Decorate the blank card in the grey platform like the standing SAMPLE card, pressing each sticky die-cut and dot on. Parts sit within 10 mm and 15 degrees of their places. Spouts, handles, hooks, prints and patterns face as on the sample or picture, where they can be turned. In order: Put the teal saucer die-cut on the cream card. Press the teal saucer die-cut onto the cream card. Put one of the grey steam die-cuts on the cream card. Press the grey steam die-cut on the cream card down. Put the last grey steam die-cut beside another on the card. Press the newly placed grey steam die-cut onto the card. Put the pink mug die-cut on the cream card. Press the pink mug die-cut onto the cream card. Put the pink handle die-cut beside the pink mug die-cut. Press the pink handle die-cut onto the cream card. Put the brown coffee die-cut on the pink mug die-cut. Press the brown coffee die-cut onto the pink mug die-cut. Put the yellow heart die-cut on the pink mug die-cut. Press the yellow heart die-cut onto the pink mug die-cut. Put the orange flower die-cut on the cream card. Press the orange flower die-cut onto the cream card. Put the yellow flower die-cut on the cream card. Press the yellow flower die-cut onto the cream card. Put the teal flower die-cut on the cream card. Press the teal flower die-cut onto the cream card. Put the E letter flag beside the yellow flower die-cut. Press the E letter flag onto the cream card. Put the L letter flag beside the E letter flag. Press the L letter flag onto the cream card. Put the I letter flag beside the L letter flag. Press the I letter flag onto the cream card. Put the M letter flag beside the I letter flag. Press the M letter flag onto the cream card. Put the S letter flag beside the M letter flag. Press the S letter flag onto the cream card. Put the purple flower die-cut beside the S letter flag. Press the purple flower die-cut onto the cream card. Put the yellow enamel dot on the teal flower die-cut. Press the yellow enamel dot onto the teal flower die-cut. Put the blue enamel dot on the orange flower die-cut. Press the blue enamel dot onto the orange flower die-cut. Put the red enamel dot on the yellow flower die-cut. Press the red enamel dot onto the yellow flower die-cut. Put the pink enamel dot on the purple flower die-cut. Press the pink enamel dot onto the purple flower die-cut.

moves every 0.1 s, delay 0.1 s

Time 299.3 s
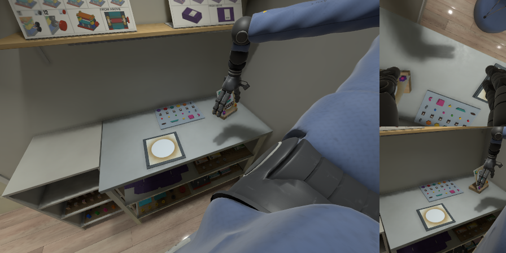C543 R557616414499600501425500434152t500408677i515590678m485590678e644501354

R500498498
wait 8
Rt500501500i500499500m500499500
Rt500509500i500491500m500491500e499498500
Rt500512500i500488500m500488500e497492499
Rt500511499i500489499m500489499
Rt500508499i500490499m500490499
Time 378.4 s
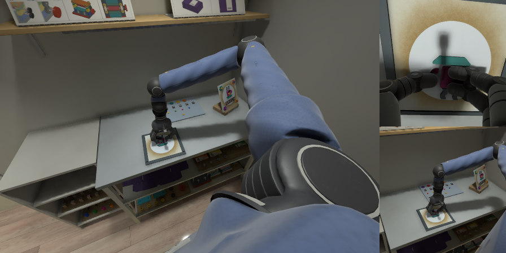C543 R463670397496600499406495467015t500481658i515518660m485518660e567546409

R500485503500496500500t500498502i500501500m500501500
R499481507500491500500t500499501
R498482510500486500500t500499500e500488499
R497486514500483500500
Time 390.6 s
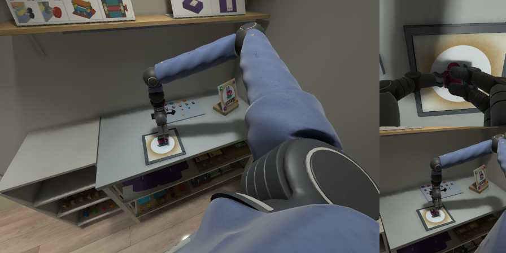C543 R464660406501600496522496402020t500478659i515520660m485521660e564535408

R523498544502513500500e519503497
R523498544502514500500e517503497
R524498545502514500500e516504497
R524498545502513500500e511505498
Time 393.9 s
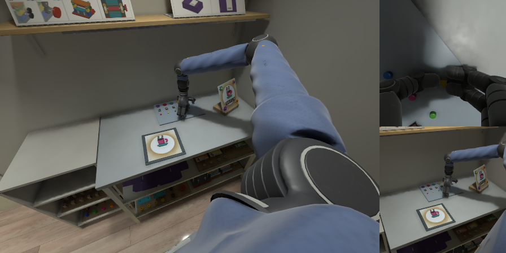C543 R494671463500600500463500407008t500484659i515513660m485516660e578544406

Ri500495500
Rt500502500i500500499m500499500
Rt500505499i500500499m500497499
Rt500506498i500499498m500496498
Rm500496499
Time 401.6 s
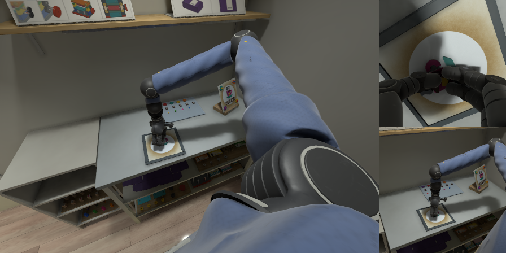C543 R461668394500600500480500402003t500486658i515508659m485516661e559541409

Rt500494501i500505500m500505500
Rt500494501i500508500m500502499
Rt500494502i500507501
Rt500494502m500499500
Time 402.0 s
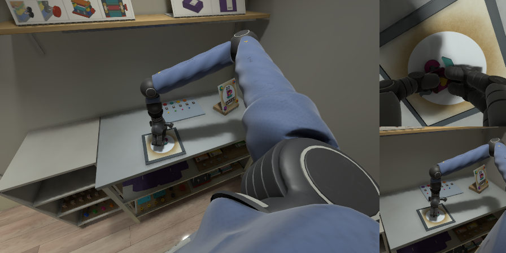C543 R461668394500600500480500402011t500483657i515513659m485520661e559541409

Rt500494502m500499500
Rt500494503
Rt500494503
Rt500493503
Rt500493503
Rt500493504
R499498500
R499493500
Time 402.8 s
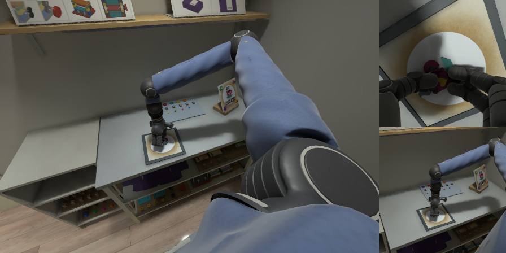C543 R461668394500600500480500402015t500481657i515518660m485519660e559541409

R499489500499500500500t500493504
R494490493497500500500
R492496484496500501500t500502499
R493501486497500501500t500505498e497502501
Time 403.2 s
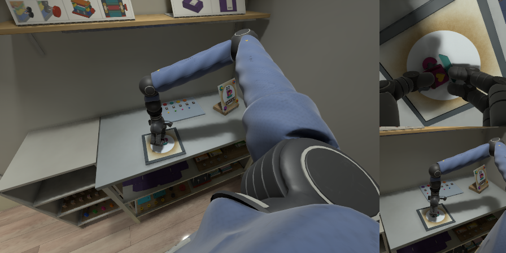C543 R459666391500600497479497402022t500474661i515518660m485519660e559540409

R498504494t500505498
R500505498
R500505499
R500503499
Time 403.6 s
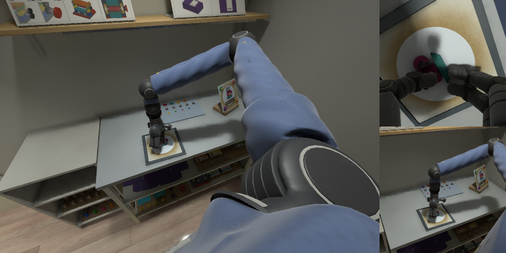C543 R458668389499600496479496402016t500480658i515518660m485519660e558542409

Rt500500501
hold
hold
R501492502t500499502
R502483507499502500500t500494503i500505500m500505500
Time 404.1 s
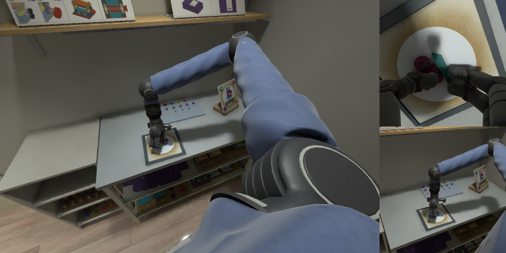C543 R458669390499600496479496402015t500481657i515518660m485519660e558542409

R505479518500505500500t500489501i500510500m500509500
R509481529500508500500t500491500
R512487540501510500500t500495499m500505500e519495497
R514493547501511500500e516497497
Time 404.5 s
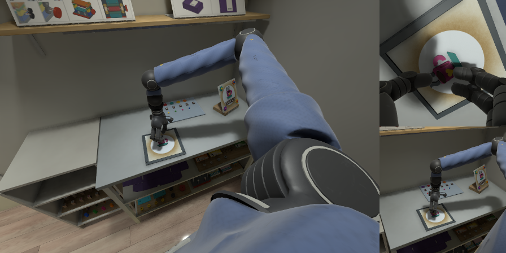C543 R461661400498600495471495404034t500471659i515527660m485527660e563540409

R514496549501511500500
R514498550501512500500
R514499550502512500500
R514499551502512500500e507501499
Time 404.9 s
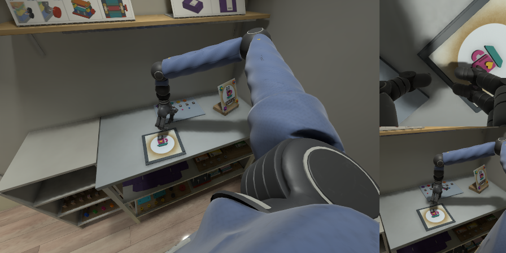C543 R467660422498600496455496411035t500470658i515528660m485528660e570539407

R514498550502512500500
R514497550502512500500
R514498550502511500500
R514499551502511500500
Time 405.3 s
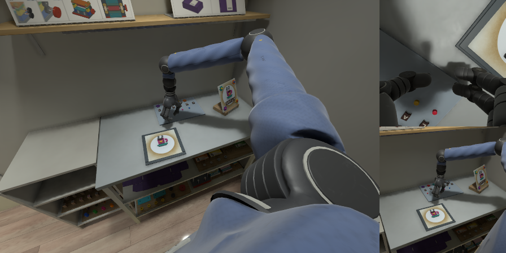C543 R474660445497600498439496421035t500470658i515528660m485528660e572540407

R514499551502512499500e490502502
R514498550502512499500e485503503
R514497550502512500500e484503503
R514498550502512500500
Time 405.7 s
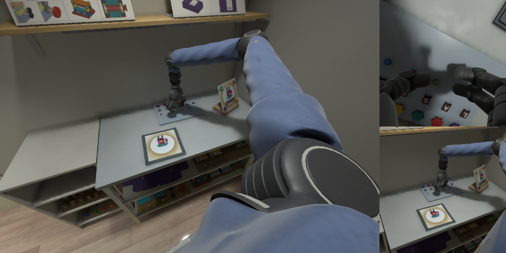C543 R480660467497600499426497432035t500470658i515528660m485528660e568541407

R513498551503512499500
R513499550503511499500
R513499550502511499500
R513499549502512499500
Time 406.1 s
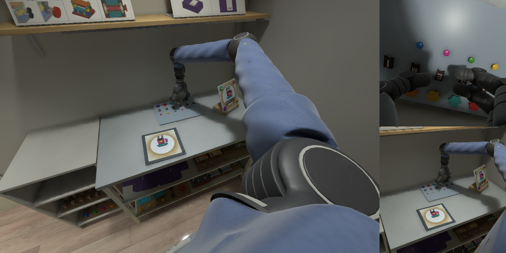C543 R486660490498600501416498446035t500470658i515528660m485528660e559543409

R511502543502510499500
R510505536502509499500
R507510524502507499500
R503512514502505500500
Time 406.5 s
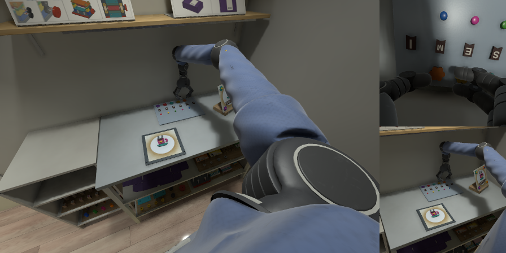C543 R492663509498600502408499460035t500470658i515528660m485528660e542549410

R501507505502503500500
R500501499
hold
hold
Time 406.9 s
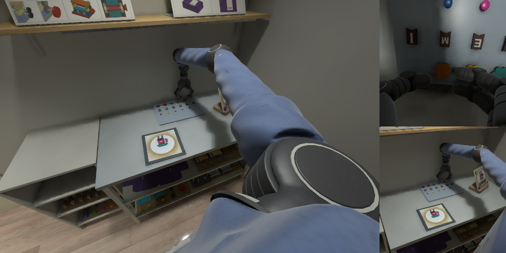C543 R492666511498600503407500463035t500470658i515528660m485528660e537553409

R501503496
R503508495
R503510496
R501509497
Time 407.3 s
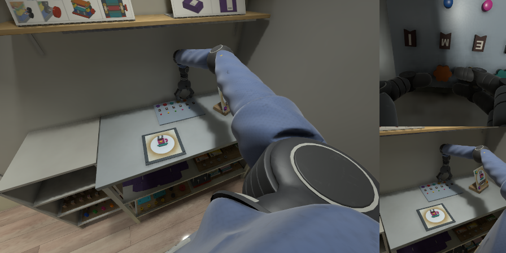C543 R493668511499600503407500463035t500470658i515528660m485528660e538554410

R500506497
R501503497
hold
hold
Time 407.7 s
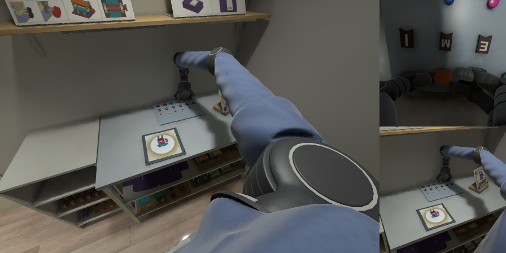C543 R493671511499600503407500463035t500470658i515528660m485528660e538556410

Rt500506500i500496500m500496500
Rm500495500
Rt500505500i500496500m500495500
Rt500498500i500496501m500495500
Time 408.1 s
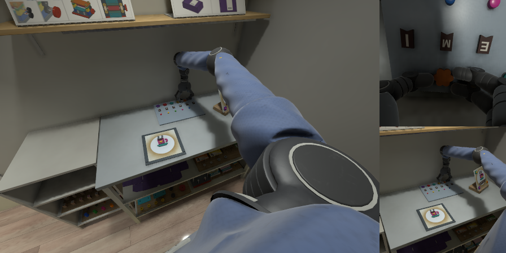C543 R493671511499600503407500463028t500474659i515525660m485524660e538556410

Ri500496501m500495500
Ri500495500
Rt500502499i500499499m500499499
Rt500504499i500499499m500499499
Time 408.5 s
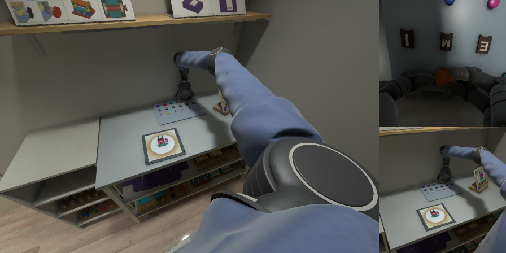C543 R493671511499600503407500463025t500472659i515521660m485519660e538556410

Ri500500499m500500499
Rt500504499i500498499m500498499
Ri500497499
Rm500497499
hold
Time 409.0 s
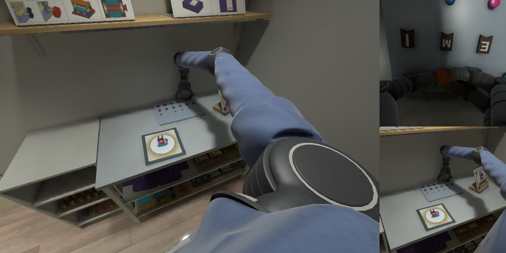C543 R493671511499600503407500463023t500475658i515521660m485520660e538556410

hold
hold
hold
R500498497
hold
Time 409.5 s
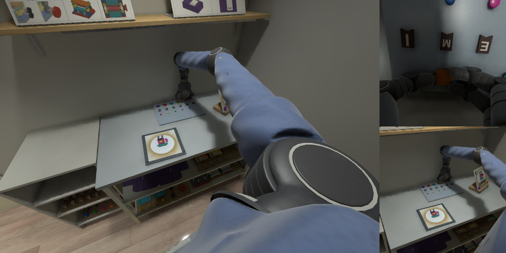C543 R493671511499600503407500463023t500475658i515520659m485520660e538556410

R500497498
hold
hold
Rt500504499m500496499
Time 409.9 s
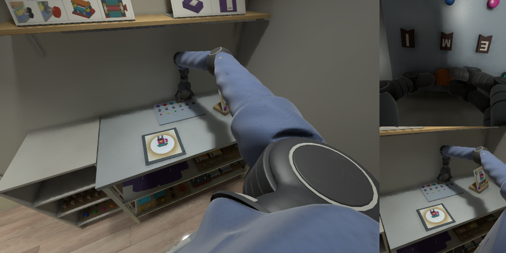C543 R493671511499600503407500463023t500475658i515520659m485519660e538556410

hold
R501497497t500505498i500497499m500495498
hold
Rt500507497i500495499m500493497
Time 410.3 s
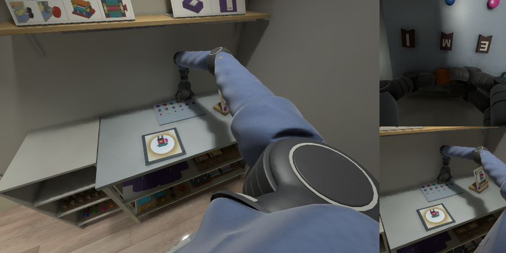C543 R493671511499600503407500463022t500475659i515520660m485519660e538556410

R500497497
hold
R500497497t500509496i500494498m500492496
R500496497501498500500
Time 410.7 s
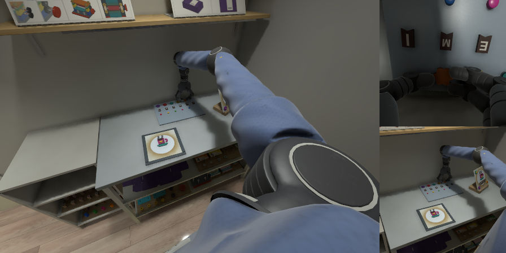C543 R493671511499600503407500463022t500475659i515520660m485519660e538556410

R501496498501497500500
R501496498500497500500
R500495498500497500500
R500494497
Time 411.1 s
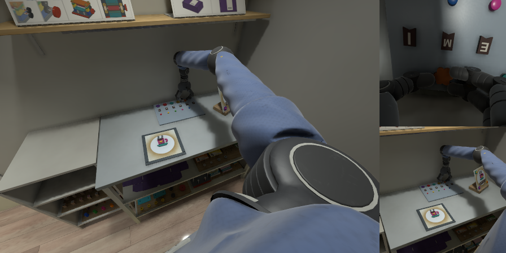C543 R493670511498600504409500459022t500475659i515520661m485519660e539555410

R501494497t500508496i500495497m500493497
hold
Rt500507496m500494497
hold
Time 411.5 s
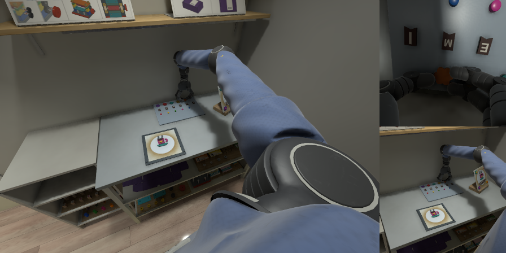C543 R493669511498600504409500458022t500475659i515520661m485519661e539555410

hold
Rt500508496i500494498m500494497
R500499497500498500500
R500499497500494500500t500507497m500498500
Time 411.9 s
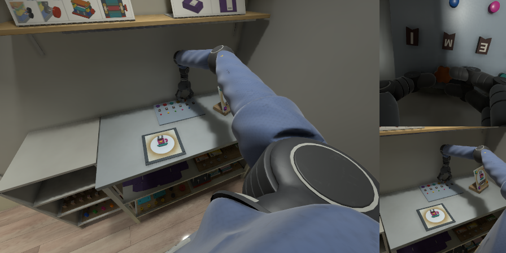C543 R493669511498600504409500458017t500477658i515520660m485513658e539555410

R500499497500491500500t500504499i500495499m500501502e488503500
R500498498500490500500t500498503i500503502m500506503
R500496498500493500500i500504502
Ri500503501
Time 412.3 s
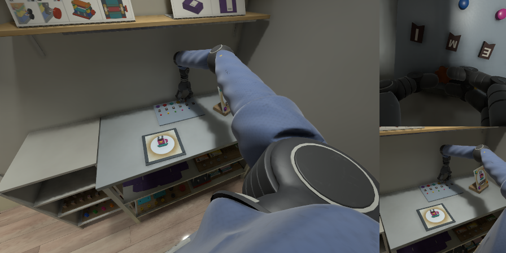C543 R493670511498600503415500447013t500481658i515516660m485516660e539554410

hold
hold
R500494497500504500500
R500491497500509500500t500497500i500503500m500504500
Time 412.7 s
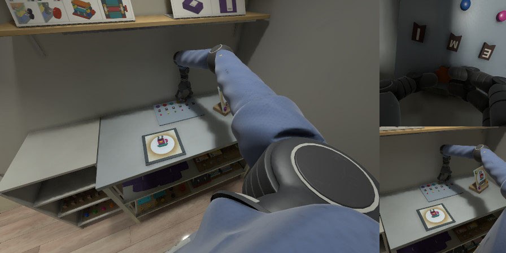C543 R493670511498600503415500447016t500480659i515518660m485518660e538554410

R501490497501513500500t500490500i500510500m500510500
R502492497500513500500
R502495497500509500500t500494500
hold
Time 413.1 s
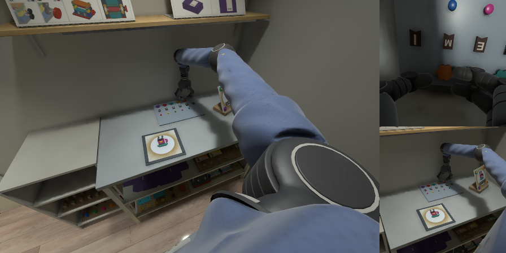C543 R493666511498600504407500462033t500471659i515527660m485527660e540553410

hold
hold
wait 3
R501497496
hold
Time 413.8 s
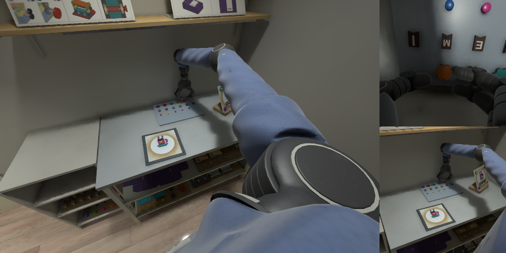C543 R493666511498600504407500464035t500470659i515528660m485528660e541553410

hold
hold
R499504498
R498509498
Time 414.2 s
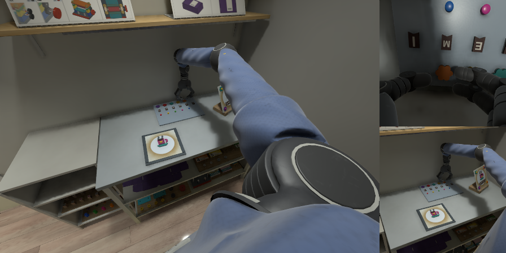C543 R493666510498600504407500464035t500470659i515528660m485528660e541553410

R499510498
R500508498
R501505498
R501503498
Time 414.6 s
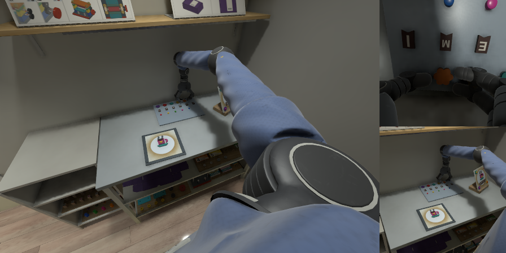C543 R493671510499600504407500463035t500470659i515528660m485528660e539556410

hold
hold
Rt500506500i500496500m500496500
Rt500507500i500490500m500495500
Ri500495500m500495500
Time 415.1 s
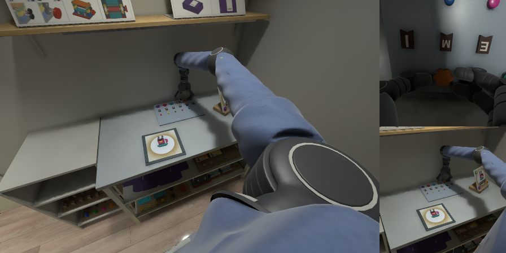C543 R493672511498600504407500464033t500472659i515527660m485527660e539556410

Rt500498500i500495501m500495500
Ri500501500m500495500
Rt500500499i500499500m500499500
Rt500503498i500498499m500500499
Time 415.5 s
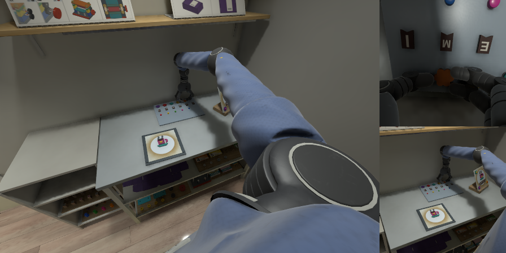C543 R493672511498600504407500464025t500473659i515521660m485521660e539556410

Rm500500499
Rt500504499i500497499m500498499
hold
Ri500496499
R500498497
hold
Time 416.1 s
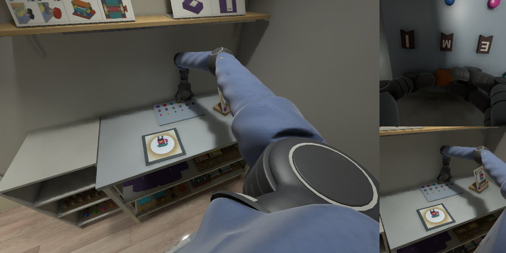C543 R493672511498600504407500464023t500475658i515521660m485520660e539556410

R500497498
hold
hold
Rt500504499i500496499m500497499
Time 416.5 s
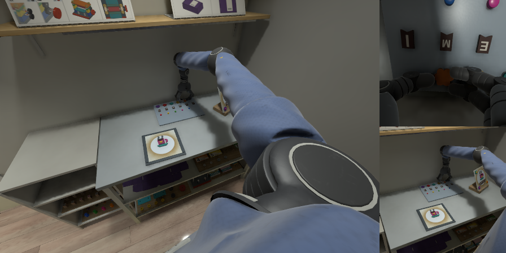C543 R493672511498600504407500464023t500475658i515520660m485520660e539556410

hold
R501497497
Rt500505498i500494498m500495498
hold
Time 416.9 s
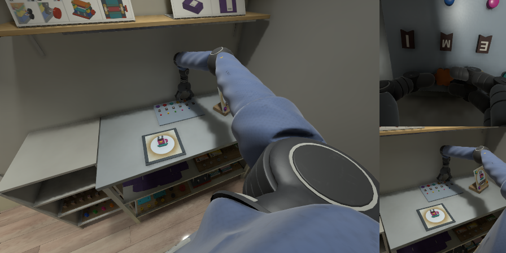C543 R493672511498600504407500463022t500475659i515520660m485520660e539556410

Rt500507497i500493497m500494498
R500497497
R500497497500499500500
R500497498t500508496i500493497m500493497
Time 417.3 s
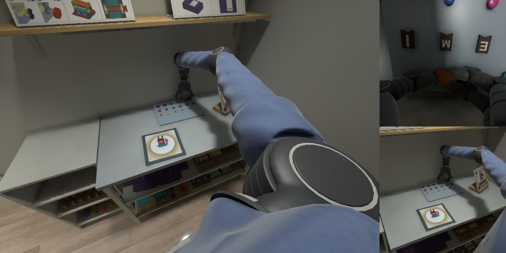C543 R493671511498600504407500464022t500475659i515520660m485520660e540556410

R500496498500498500500
R500496497500497500500
R501495497500497500500
R501495498500497500500
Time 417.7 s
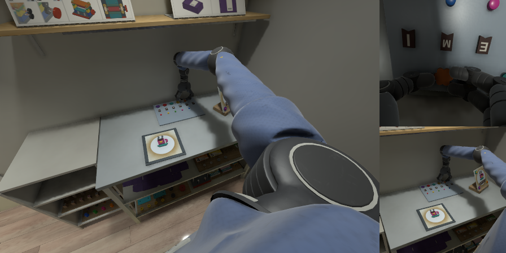C543 R492671510498600504408500461022t500475659i515520661m485519660e539556409

R501495498
R500495497
R500497497500499500500t500507497i500493497m500495498
hold
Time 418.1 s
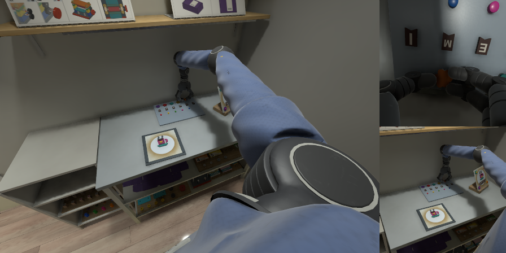C543 R493670511498600504409500458016t500478658i515517659m485516659e539555410

Rt500506498i500494498
Rt500505498i500496499m500498499
R501496497t500503499i500497500m500499500
R500489495t500502499i500498500m500500501
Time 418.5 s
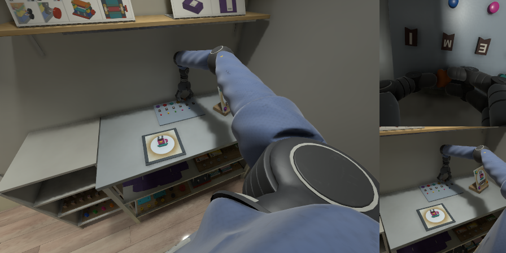C543 R492670511498600503409500458015t500479659i515516659m485515659e539555410

R499482490i500498499
R497479479t500502499i500498499m500500499
R495481469t500502499
R492486460499501500500e529489499
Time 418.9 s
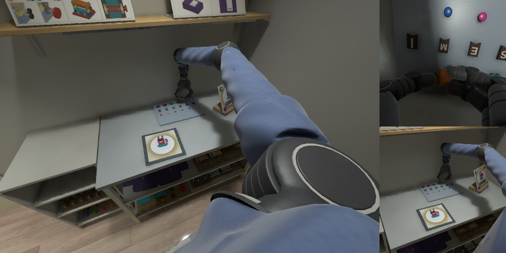C543 R492664506498600504409500458017t500478659i515518661m485517660e547550410

R490492452t500502499i500498499e526492497
R489496449
R490499447498501499500m500499500
R489497448
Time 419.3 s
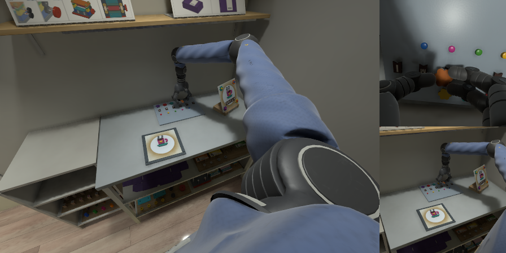C543 R488660488499600504409500459018t500477660i515518661m485517660e563544409

R488499447
R489499447
R489498448498501500500e509493498
R489499448e505487498
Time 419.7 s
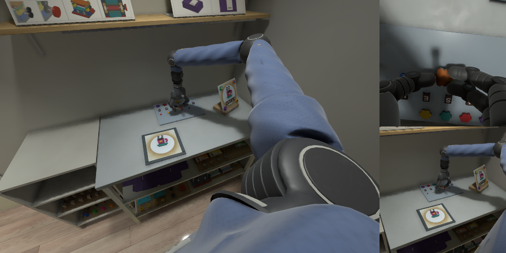C543 R483660466499600503409501460019t500477660i515518661m485518660e573544407

R489498448e502493499
R490500447e505501499
R490499449498501500500e501503500
R489500449e500503500
